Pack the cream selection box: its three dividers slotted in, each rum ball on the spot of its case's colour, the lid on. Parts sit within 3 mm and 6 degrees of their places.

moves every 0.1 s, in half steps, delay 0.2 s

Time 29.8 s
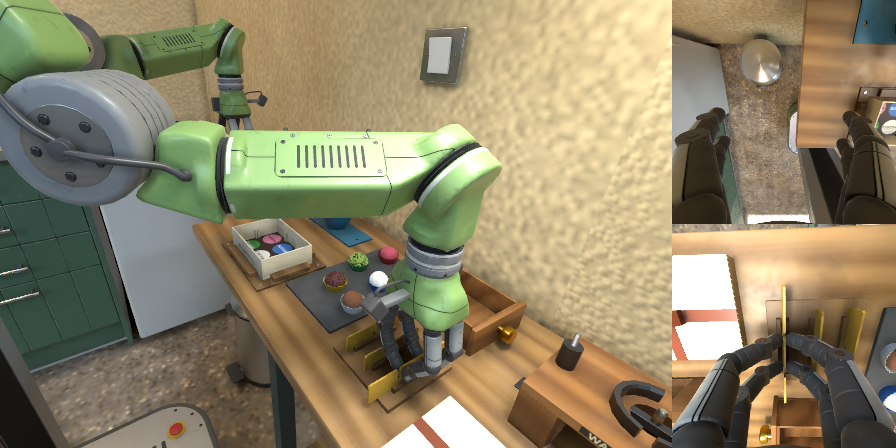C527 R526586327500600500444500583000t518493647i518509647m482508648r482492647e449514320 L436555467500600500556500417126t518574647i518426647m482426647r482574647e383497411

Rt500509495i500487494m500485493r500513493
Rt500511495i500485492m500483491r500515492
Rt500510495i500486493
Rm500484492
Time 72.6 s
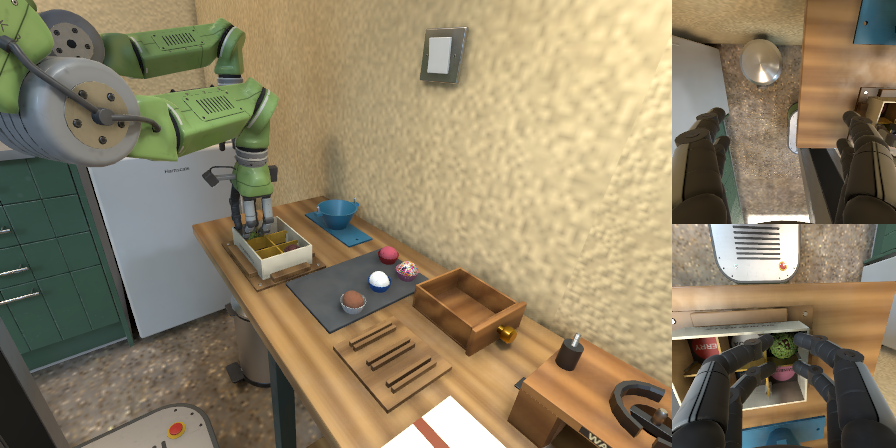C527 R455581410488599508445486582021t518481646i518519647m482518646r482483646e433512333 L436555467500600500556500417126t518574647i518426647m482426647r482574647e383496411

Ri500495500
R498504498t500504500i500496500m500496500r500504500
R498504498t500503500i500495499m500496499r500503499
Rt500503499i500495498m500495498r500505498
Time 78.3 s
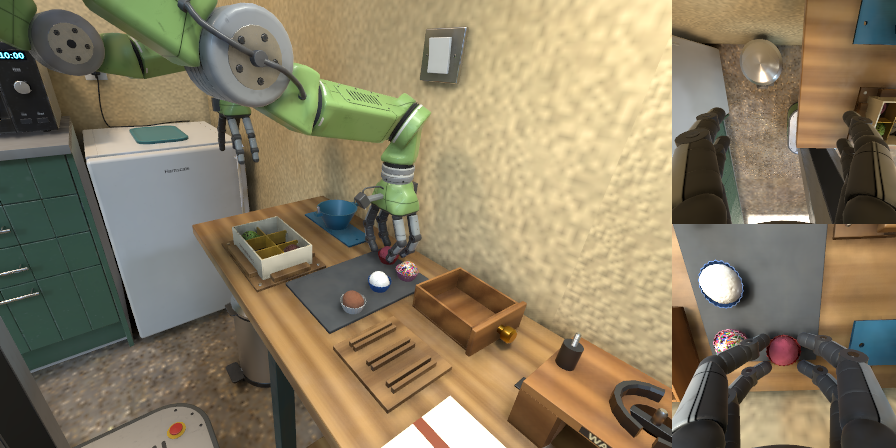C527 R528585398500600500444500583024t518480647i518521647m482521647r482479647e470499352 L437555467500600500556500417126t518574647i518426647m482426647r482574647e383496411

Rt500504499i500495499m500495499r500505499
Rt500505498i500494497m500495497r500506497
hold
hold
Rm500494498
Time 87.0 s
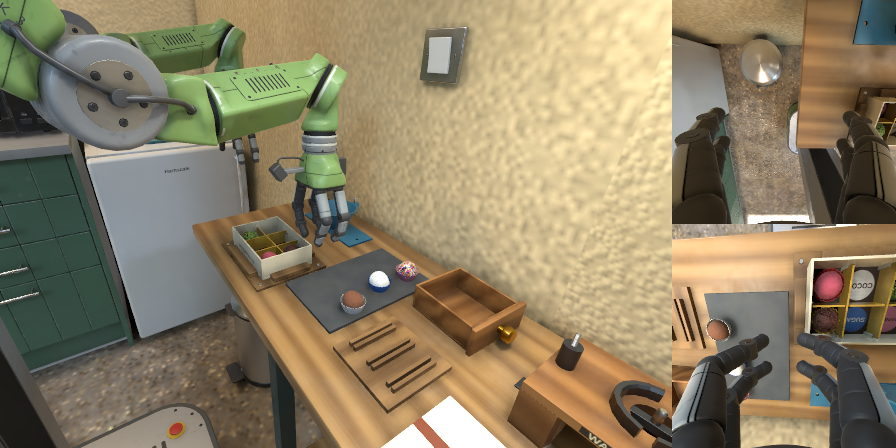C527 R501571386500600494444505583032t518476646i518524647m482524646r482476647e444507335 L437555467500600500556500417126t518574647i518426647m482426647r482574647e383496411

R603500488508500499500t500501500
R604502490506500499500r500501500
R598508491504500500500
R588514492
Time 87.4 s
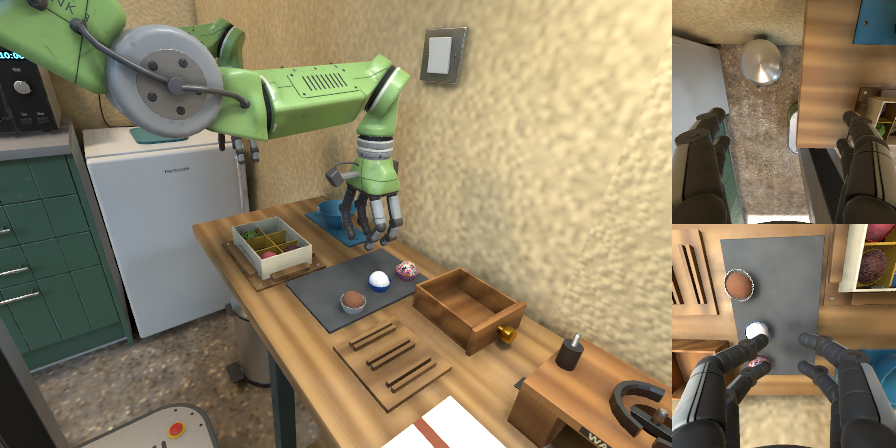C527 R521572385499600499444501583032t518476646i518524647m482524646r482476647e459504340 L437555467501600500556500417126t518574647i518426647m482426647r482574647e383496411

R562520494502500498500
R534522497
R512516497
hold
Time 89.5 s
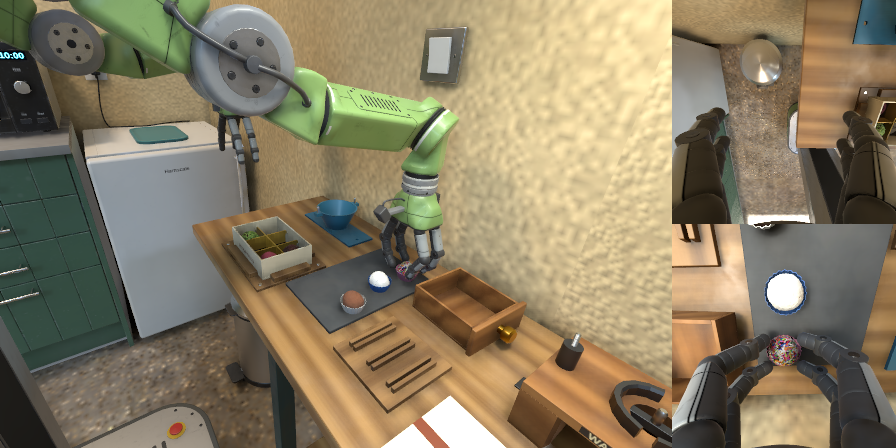C527 R535585384500600500444500583023t518481646i518520647m482520646r482481647e472500345 L437555467500600500556500417126t518574647i518426647m482426647r482574647e383496411

Rt500502499i500496498m500497499r500505498
Rt500504499i500493498m500495499r500507498
Ri500493498
Rm500495499
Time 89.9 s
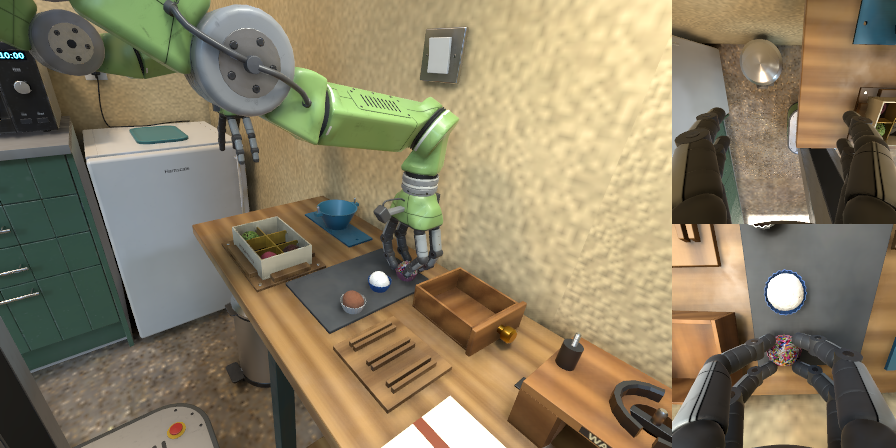C527 R535585384500600500444500583016t518485646i518517646m482517646r482484647e472500345 L437555467500600500556500417126t518574647i518426647m482426647r482574647e383496411

hold
hold
R498480500
R496458500
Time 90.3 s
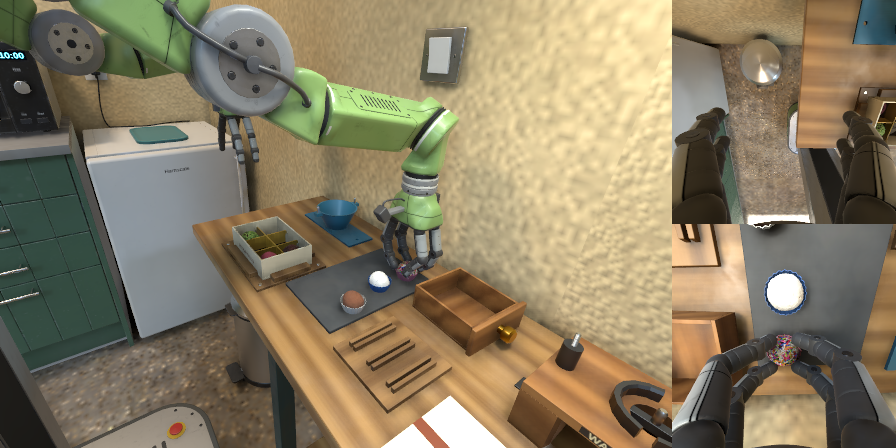C527 R535585384500600500444500583015t518485646i518517646m482516646r482484647e472500345 L437555467500600500556500417126t518574647i518426647m482426647r482574647e383496411

R490432503502500500500
R477418508
R452420519502500502500
R429436531504500502500
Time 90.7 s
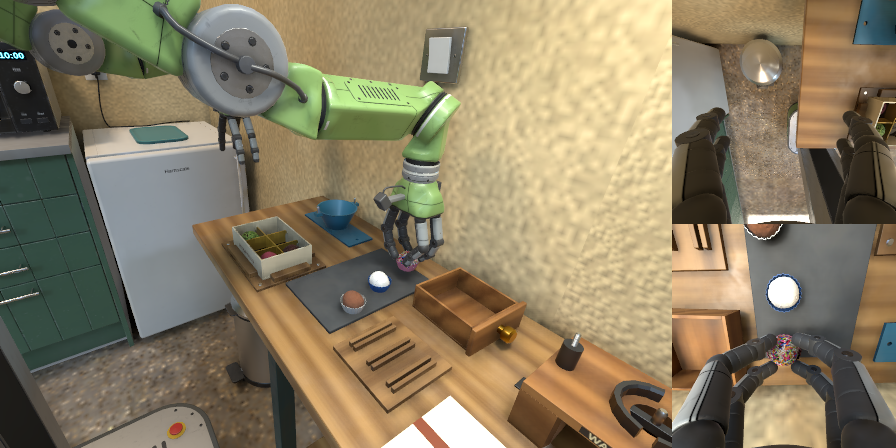C527 R534575384500600501444499583015t518485646i518517646m482516647r482484647e468500343 L437555467500600500556500417126t518574647i518426647m482426647r482574647e383496411

R413460538506500501500
R404478543506500503500
R400492544506500503500e447518491
R400498544508500503500e449518489
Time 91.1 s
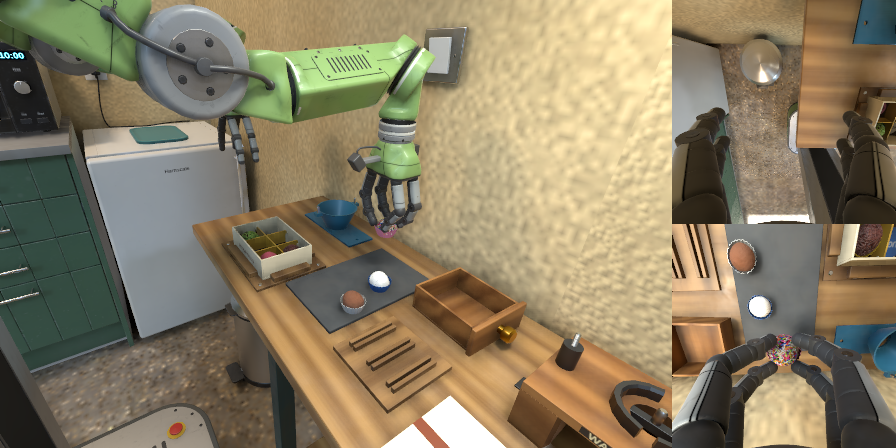C527 R519564391500600504444497583015t518485646i518517646m482516647r482484647e456502341 L436555467500600500556500417126t518574647i518426647m482426647r482574647e383496411

R400502544508500503500e453516486
R400500544508500503500e457510488
R399502542506500503500e461510490
R402500544506500503500
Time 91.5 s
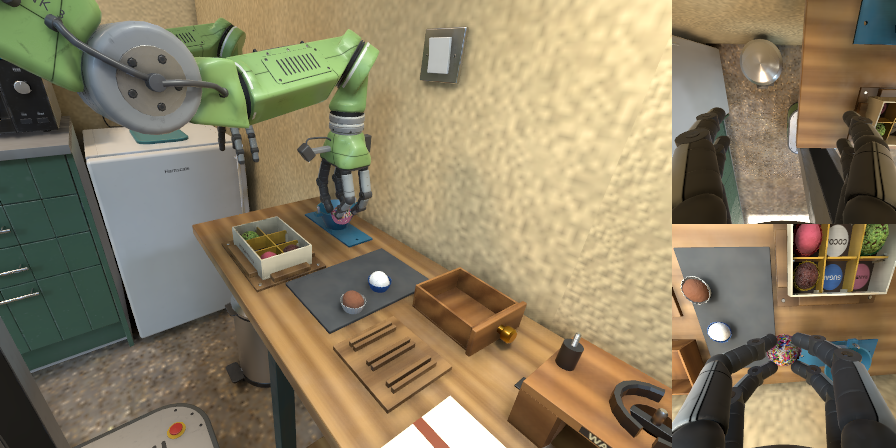C527 R498563401499600510444491583015t518485646i518517646m482516647r482484647e445505338 L437555467500600500556500417126t518574647i518426647m482426647r482574647e383496411

R402506544506500503500
R404514543
R413530536
R429546531502500502500
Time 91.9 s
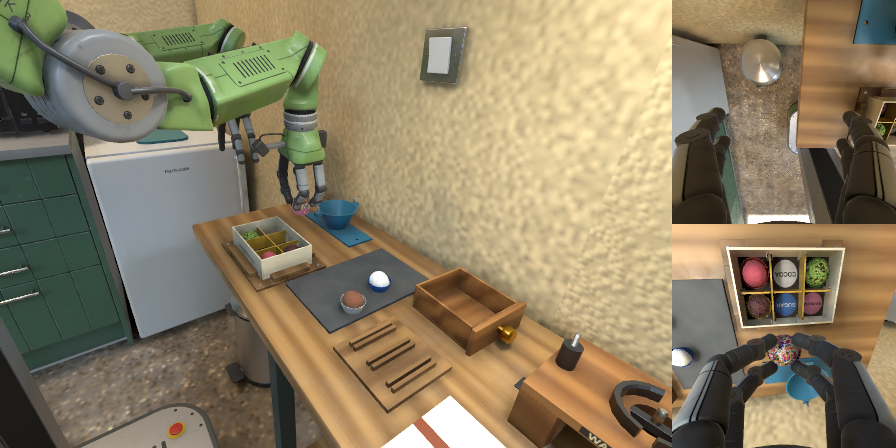C527 R478564410498599513444488582015t518485646i518517646m482516647r482484647e438507336 L436555467500600500556500417126t518574647i518426647m482426647r482574647e383496411

R458552518
R482548506
R498540498
R500534496
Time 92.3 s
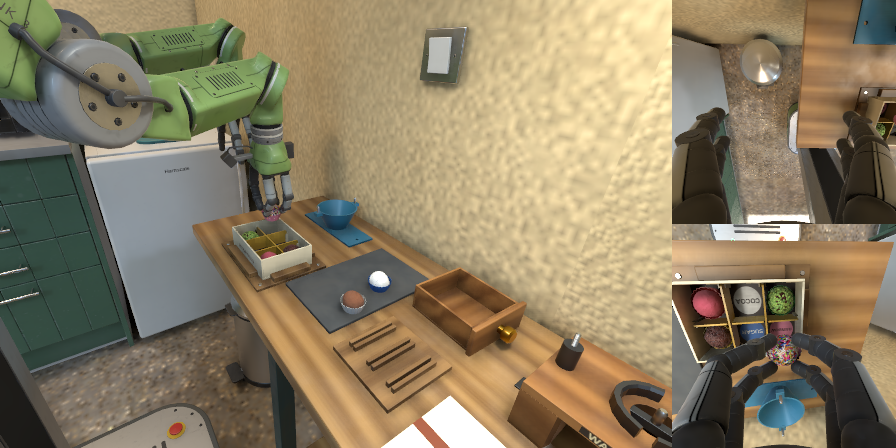C527 R465574416497599514445487582015t518485646i518517646m482516647r482484647e436509337 L436555467500600500556500417126t518574647i518426647m482426647r482574647e383496411

R500524498
R500516498
Rt500501500i500496499m500497499r500504499
Rt500498501i500499500m500501500r500500499
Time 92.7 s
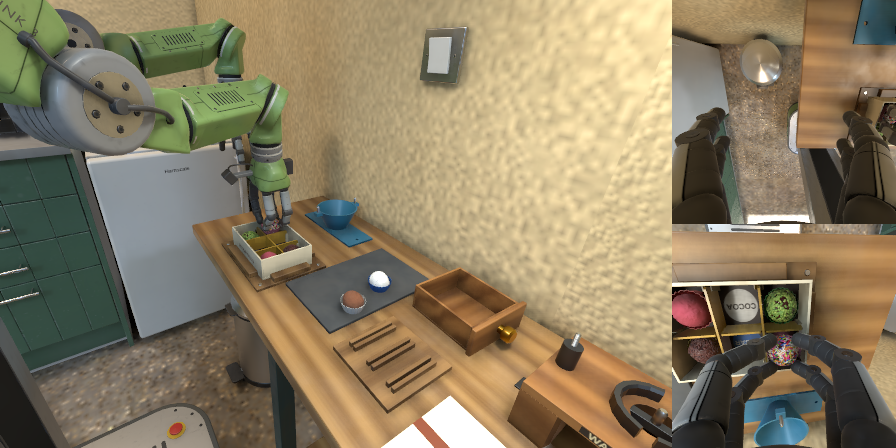C527 R465580416497599514444486582015t518485646i518517646m482516647r482484647e436510337 L437555467500600500556500417126t518574647i518426647m482426647r482574647e383496411

Rt500496501i500502500m500503500r500497500
hold
Rt500497500i500502500r500497500
Rt500499500
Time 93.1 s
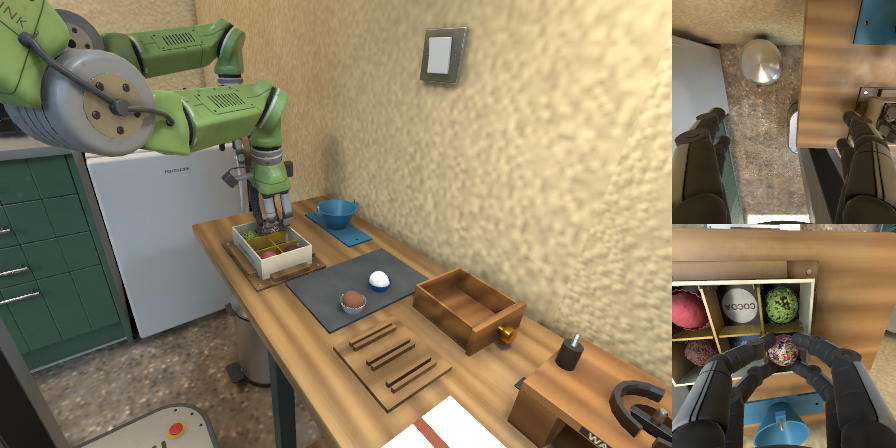C527 R465581416497599514444486582018t518483646i518517647m482517646r482483646e436510337 L436555467500600500556500417126t518574647i518426647m482426647r482574647e383496411

R498500498r500499500
hold
hold
Rt500503500i500498500m500497500r500502500
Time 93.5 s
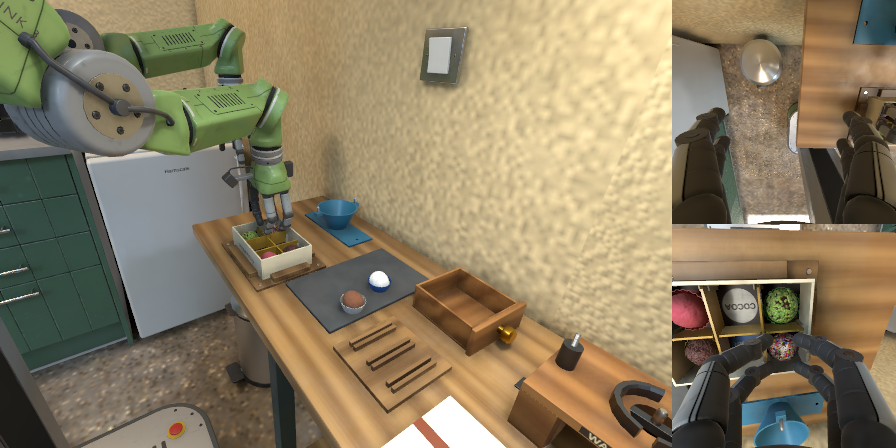C527 R465581416497599514444486582021t518481647i518518646m482519647r482481646e436510337 L436555467500600500556500417126t518574647i518426647m482426647r482574647e383496411

R500500498t500505500i500495500m500495500r500505500
R500502498t500505500
R500502498t500504500i500496500m500496500r500505500
R498502498t500503499i500496499m500496499r500504499
R498502500t500504499i500495498m500494498r500505498
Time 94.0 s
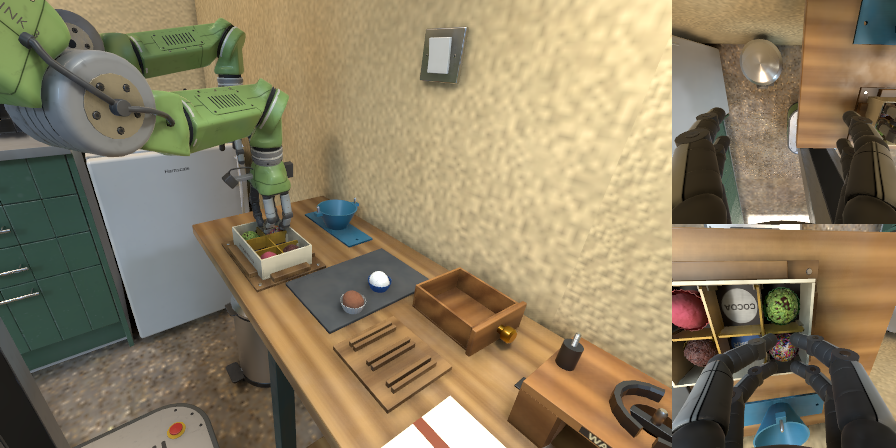C527 R465582416497599514444486582011t518487647i518514647m482514647r482486647e436510337 L436555467500600500556500417126t518574647i518426647m482426647r482574647e383496411

R500502500t500500501i500500501m500499500r500501500
Rt500499501i500501501m500501501
hold
Rt500503500i500497500m500499501r500501501
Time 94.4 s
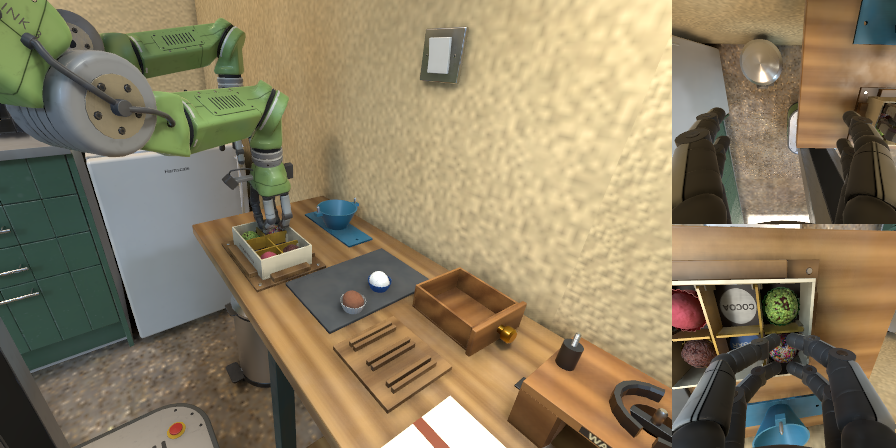C527 R465582416497599514444486582008t518488647i518512647m482511646r482488646e436510337 L436555467500600500556500417126t518574647i518426647m482426647r482574647e383496411

Rt500505500i500495500m500496500r500504501
Rt500505500i500495500m500495500
Rt500505500i500495500m500494500r500500499
Rt500503499i500496498m500495498r500505498
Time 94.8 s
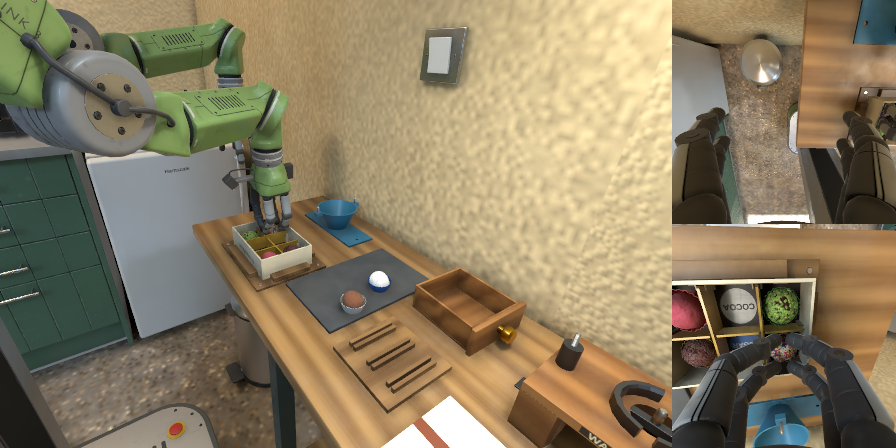C527 R465582416497599514444486582000t518492647i518508647m482510647r482490647e436510337 L436555467500600500556500417126t518574647i518426647m482426647r482574647e383496411

Rt500504498i500494497m500494497r500507497
Rt500504498i500494497
R498496498
R498490498
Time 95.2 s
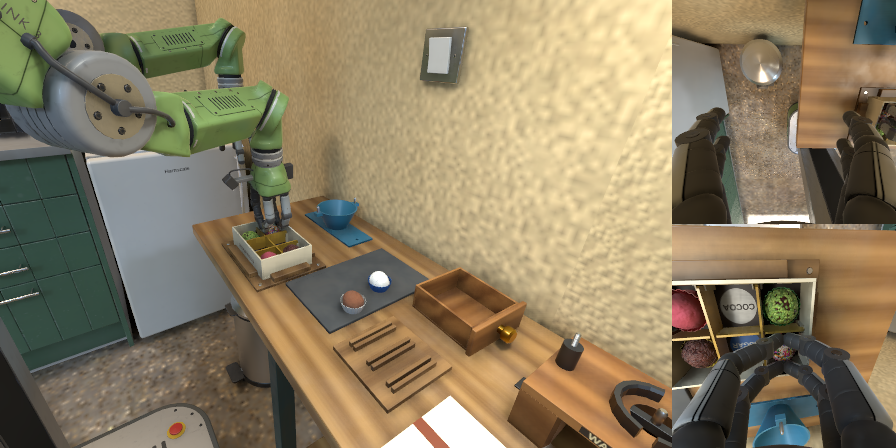C527 R465582416497599514444486582000t518494646i518506646m482506646r482493646e436510337 L436555467500600500556500417126t518574647i518426647m482426647r482574647e383496411

R500486498r500505499
R500486498
hold
hold
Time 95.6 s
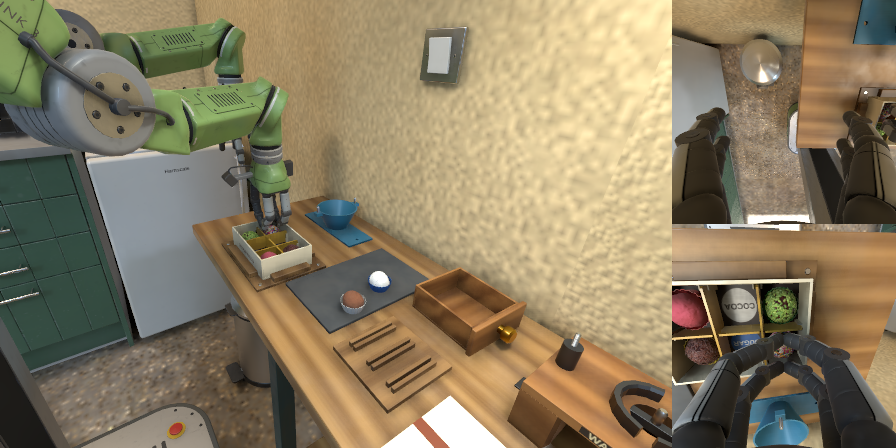C527 R465580416497599514445486582000t518494646i518506646m482506646r482494646e436510337 L436555467500600500556500417126t518574647i518426647m482426647r482574647e383496411

hold
R502480496
R507462487i500495498
R526460461498500500500t500499499i500500499m500501499r500499499
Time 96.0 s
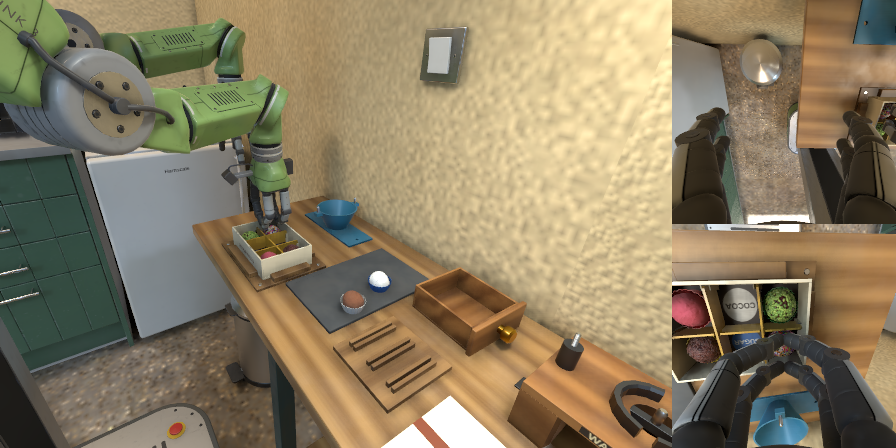C527 R465578416497599514444486582000t518494646i518506646m482506646r482494646e436510337 L437555467500600500556500417126t518574647i518426647m482426647r482574647e383496411

R546470435496500498500t500489500i500510500m500510500r500490500
R561480420494500499500t500484500i500516500m500516500r500484500
R564490414492500499500t500485501i500515501m500515501r500485501
R566498411490500499500
